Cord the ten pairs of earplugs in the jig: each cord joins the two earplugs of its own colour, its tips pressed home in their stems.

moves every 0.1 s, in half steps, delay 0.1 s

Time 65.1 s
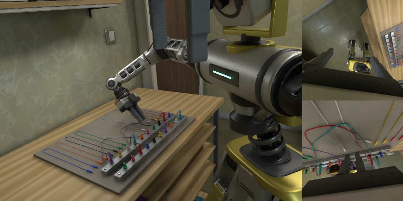C521 R478616490556574463555500584017e510539508 L505514326500600500471500596110e558483283

R499486501500498500500
R500478503500492500500
R500478508500482500500
R505490521500458500500
R509504532499434499500
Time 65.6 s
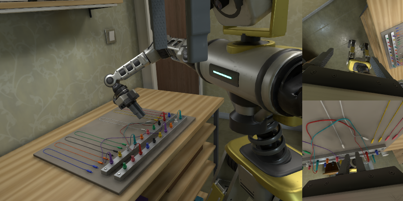C521 R478612492559575470545500589017e511538509 L505514326500600500471500596110e558483283

R509516538500422500500
R506520538500420500500
R504516528501438499500
R502510515501460499500
R502506507500480500500
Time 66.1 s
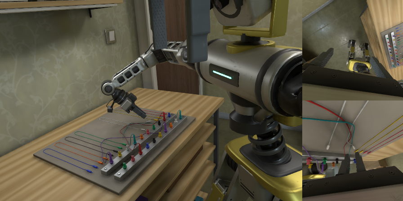C521 R480615500566574512483500598017e507542507 L505514326500600500471500596110e558483283

hold
hold
hold
R513510504
R526520507500500500500
R526524507500498500500
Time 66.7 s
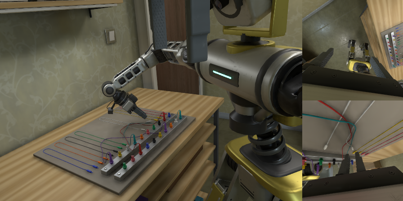C521 R481617501565574515477500597017e508542507 L505514326500600500471500596110e558483283

R519526506
R507524504
R501518501
R500510500
hold
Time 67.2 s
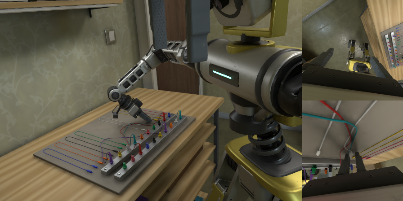C521 R485623503565574516476500597017e508542508 L505514326500600500471500596110e558483283

hold
R500502500500500500483
hold
hold
hold
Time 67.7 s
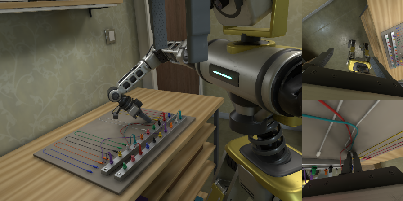C521 R486623502565574516476501597006e508543508 L505514326500600500471500596110e558483283

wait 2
R500486500
R500464500499500501500
R501438501489496498500
R504420501474490493500
R512418495451482491500
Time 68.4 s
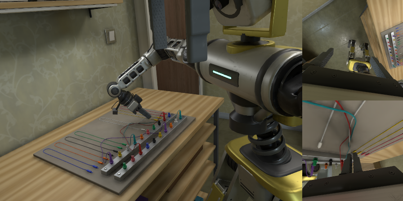C521 R486616503565574514475504597006e511539509 L505514326500600500471500596110e558483283

R523430489432474492500e537466509
R536458484419470500500e541468508
R544484481417470509500e546468506
R548500476416470519500
R545506474418470528500
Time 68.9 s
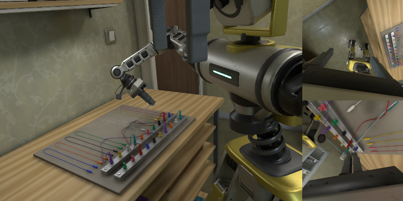C521 R493601499567572483454558567006e521529511 L505514326500600500471500596110e558482283

R545508474421470540500
R547506472426470549500
R547506472431472559500
R545506471438472566500
R540506471447474571500e590500490
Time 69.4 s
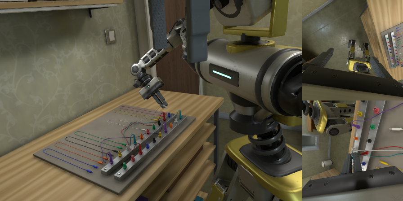C521 R506603492548570447418557502006e537521511 L505514326500600500471500596110e558482283

R534510474457476569500e589516488
R525522482472482555500e566520489
R516532488483488536500
R507532495492494517500
R501524501
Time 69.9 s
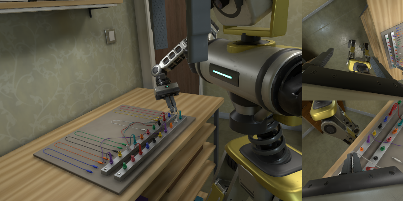C521 R515607485522567429404502473006e556525508 L505514326500600500471500596110e558482283

R501512501
hold
hold
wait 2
R500504500
R500510500
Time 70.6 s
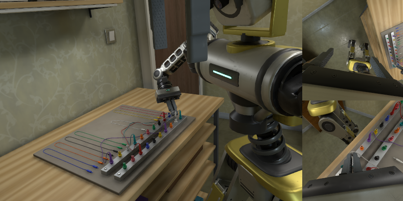C521 R515611486521567428404500472006e555526509 L505514326500600500471500596110e558482283

R500514500
R500516500
R500518500
R500522500
R500518500
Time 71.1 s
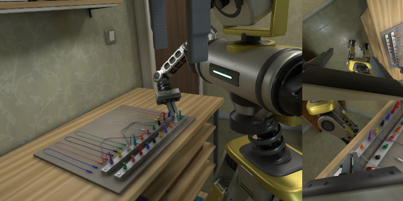C521 R515613486521566428404500472006e553528509 L505514326500600500471500596110e558482283

R500512500504500501500
hold
hold
R499506501
R499502501503500500511
hold
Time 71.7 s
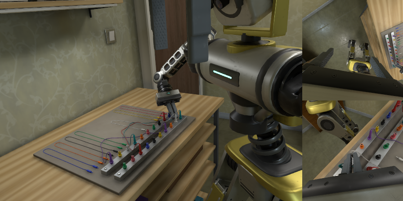C521 R515614485521566428404500472006e553528510 L505514326500600500471500596110e558483283

hold
hold
R500498503
R496488510
R494474519
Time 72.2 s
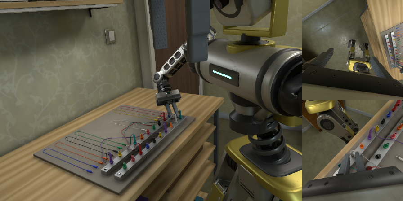C521 R515614486521567429404500472017e553528510 L505514326500600500471500596110e558482283

R491462522503504494500
R486456522506510484500
R478468512514524464500
R469484502521536446500
R460492496529546435500
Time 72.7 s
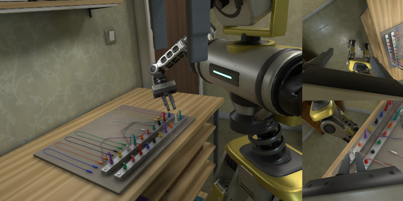C521 R511605491524568431403515482017e552524509 L505514326500600500471500596110e558482283

R456496495535552429500
R452496494539554430500
R450494493543554431500
R450494493545556433500
R449494491548556435500
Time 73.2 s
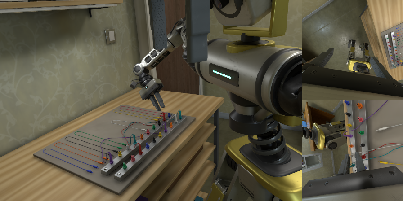C521 R499603489538570440436567538017e535521511 L505514326500600500471500596110e558482283

R447494490552556439500
R448498489554556443500
R446512489557558446500
R446530489558558447500
R451548488558558453500
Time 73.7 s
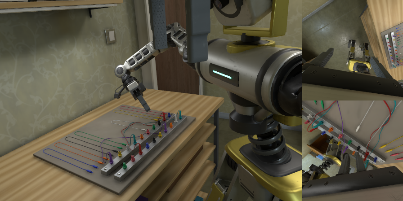C521 R484603487549573452508551586017e520528510 L505514326500600500471500596110e558482283

R458556489555554460500
R471546493542540471500
R483532495529524483500
R494516497514512494500
hold
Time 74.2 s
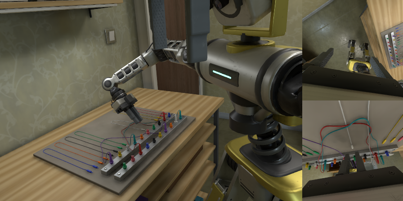C521 R475615484556574462553504585017e508542508 L505514326500600500471500596110e558482283

hold
hold
R515516492
R528532484
R525536487
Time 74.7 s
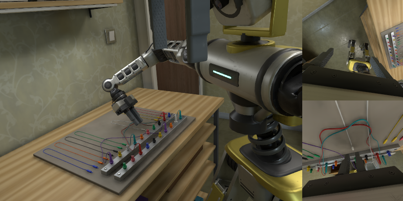C521 R476617483555574463556501583017e508541508 L505514326500600500471500596110e558482283

R514528494
R506516497
hold
hold
R500500500500500500483
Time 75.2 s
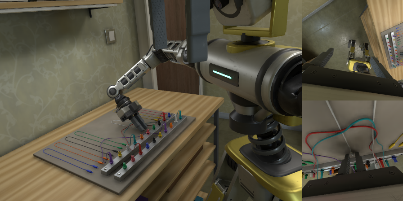C521 R479623482555574462556501583017e508542508 L505514326500600500471500596110e558482283

hold
hold
hold
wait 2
R500484500
R500464500499498501500
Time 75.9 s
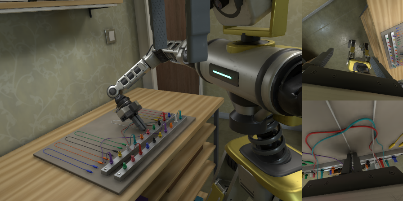C521 R479623482556574462556500583006e508542508 L505514326500600500471500596110e558482283

R500438500492492506500
R498420496481482510500
R496418486464468522500
R494430473451454534500
R492456461444448541500
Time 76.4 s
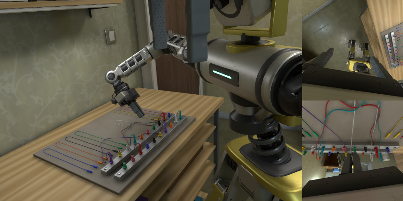C521 R479604480553574458537524590006e514534510 L505514326500600500471500596110e558482283

R486482450443446545500
R483500444445446550500
R483506444446446554500
R483506444448446558500
R480506442451446561500
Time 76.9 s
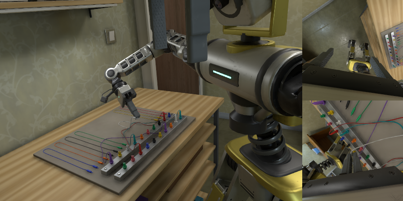C521 R475601467545571446478567570006e515533510 L505514326500600500471500596110e558482283

R478506440454448563500
R478506440457448566500
R478506440461448567500
R477506439463450569500
R477506442467452570500
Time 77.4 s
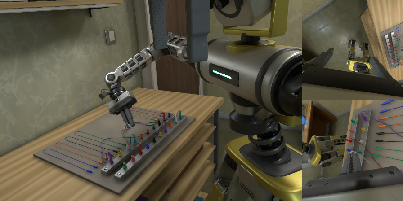C521 R469603449531569435412547507006e513535509 L505514326500600500471500596110e558482283

R479508449471456565500
R485522463479466551500
R490534478488480532500
R495532490495490517500
R500524497
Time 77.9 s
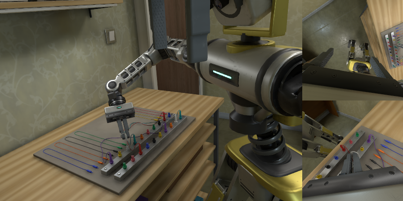C521 R465608438521567429404502473006e510539508 L505514326500600500471500596110e558482283

R501512501
hold
hold
R500506500
R499512499
R499516499
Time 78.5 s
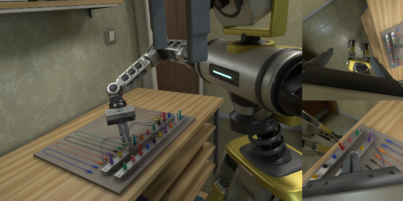C521 R465611438521567429404500472006e509540508 L505514326500600500471500596110e558482283

R500516500
R500520500
R500522500
R500520500
hold
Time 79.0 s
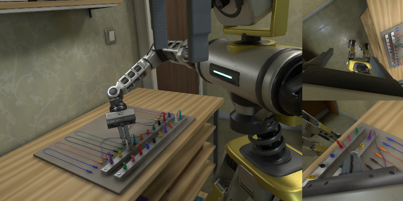C521 R465614438521566428404499472006e508542508 L505514326500600500471500596110e558482283

hold
hold
R500508500
R500502500503502500511
hold
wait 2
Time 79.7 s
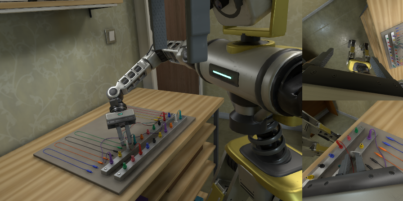C521 R465615438521567428404500472017e508542508 L505514326500600500471500596110e558483283

R499498501
R496486510
R494474522
R493462526503504494500
R491456522506510484500
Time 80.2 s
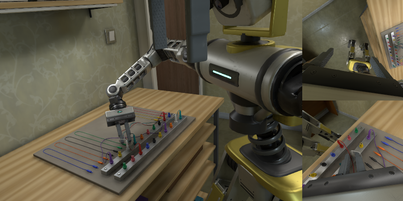C521 R464612440520567429404500472017e509540508 L505514326500600500471500596110e558482283

R491466516514522464500
R489482509521536446500
R486494506529546435500
R485496505535550429500
R485496505539554427500
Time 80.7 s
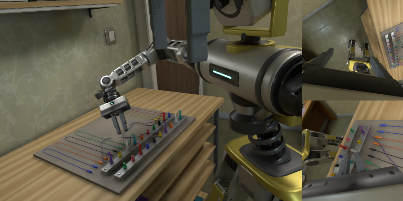C521 R461604444529569433408539501017e508541507 L505514326500600500471500596110e558482283

R482494505542556430500e464516483
R480494504546556434500
R480494504549554437500
R480496501551556438500
R479498500554558441500
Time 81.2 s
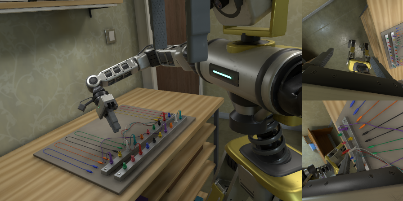C521 R456603446543571444464570561017e498546502 L505514326500600500471500596110e558482283

R477512501557558446500
R476528500557556449500
R477546498558556453500
R481558497556552459500
R489548498542540471500
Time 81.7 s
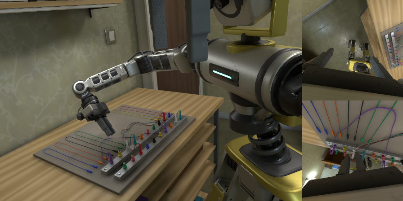C521 R450608446553573457535527590017e487552494 L505514326500600500471500596110e558482283

R493530499526526483500
R497514500514512494500
R500506500
R500500500500500500500
hold
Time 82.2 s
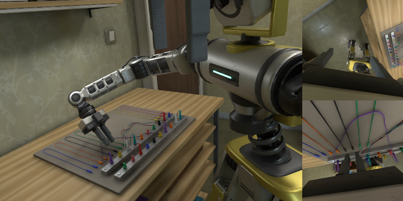C521 R448616445556574463556500583017e483555489 L505514326500600500471500596110e558482283

hold
R515518492
R528534484
R525536487e506502505
R512528492
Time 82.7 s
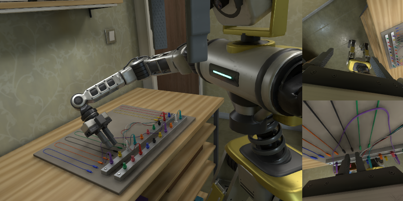C521 R450618444556574462556500583017e484556490 L505514326500600500471500596110e558482283

R504516496
hold
hold
R500500500500500500483
hold
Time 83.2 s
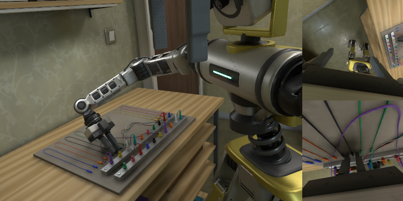C521 R453623443556574462556500583017e484556490 L505514326500600500471500596110e558483283

hold
hold
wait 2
R500484500
R501464501499498501500
R503438503492492506500
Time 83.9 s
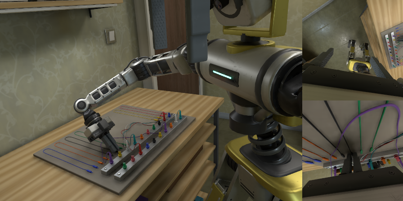C521 R453623443556574462556500583006e484555490 L505514326500600500471500596110e558483283

R507418507481482512500
R519418520463468523500
R533430532451454534500
R548456546446446543500
R557482554444444547500
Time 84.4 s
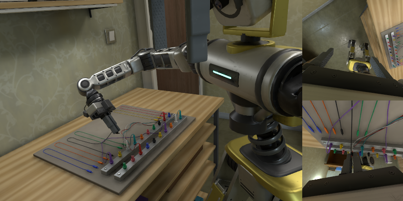C521 R457603447552574456532531590006e493548499 L505514326500600500471500596110e558483283

R561498558445444550500
R561504558448444552500
R558506558449446556500
R557508556452446559500
R557508556455446562500e567464512
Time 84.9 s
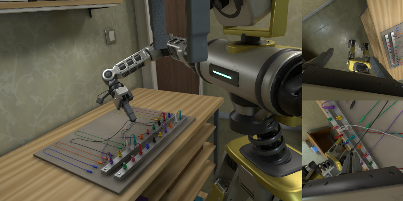C521 R473601462542571443463570561006e515535510 L505514326500600500471500596110e558483283

R555506555457446566500
R555504552460446569500
R555506552463446569500
R548506548467448570500
R542510543472454567500
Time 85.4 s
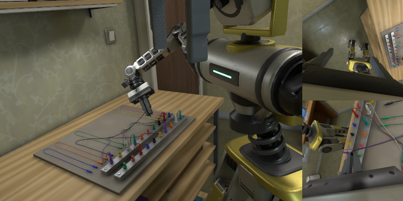C521 R489603477529568433409541502006e534527512 L505514326500600500471500596110e558482283

R533522529480466549500
R521532519488478532500
R508532510495488517500
R503524503
R500512500
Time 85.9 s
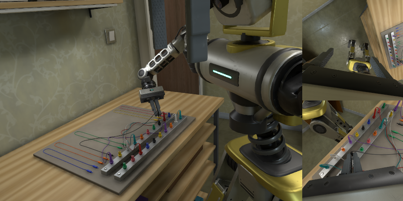C521 R496609485521567428404500472006e541528512 L505514326500600500471500596110e558482283

hold
hold
R500506500
R500512500
R500516500
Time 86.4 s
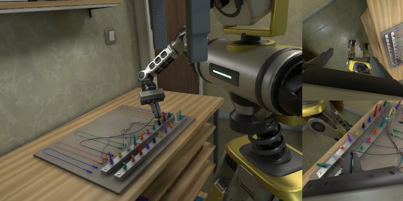C521 R496612485521567429404500472006e540529512 L505514326500600500471500596110e558482283

R500516500
R500520500
R500522500
R500516500
hold
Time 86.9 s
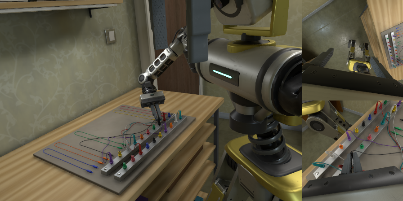C521 R496614485521566428404499472006e537530512 L505514326500600500471500596110e558482283

hold
R500508500
R500502500503500500511
hold
hold
hold
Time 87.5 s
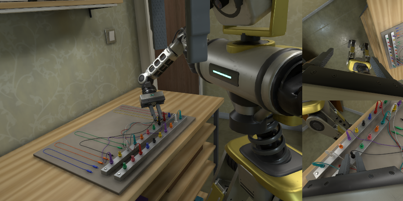C521 R496615485521567428404500472017e537530512 L505514326500600500471500596110e558482283

R499496501
R496486510
R494476519501502499500
R490462520503504494500
R484456512505510486500
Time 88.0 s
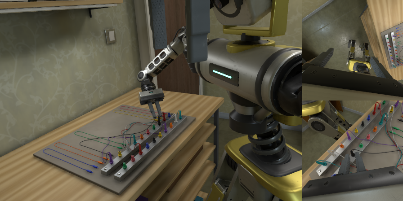C521 R495611487521567429404501473017e538529512 L505514326500600500471500596110e558482283

R471468490514524464500
R460484467523536445500
R448494448529544435500
R440496438535550429500
R437496435540554429500
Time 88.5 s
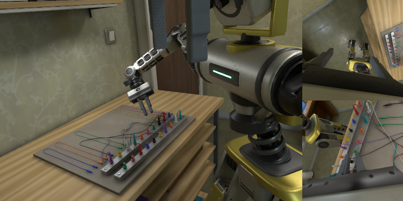C521 R484604480531569434411545506017e531528512 L505514326500600500471500596110e558482283

R434494435543556431500
R433494434546556434500
R434494433548556435500
R433494431552558439500
R430498431554558443500
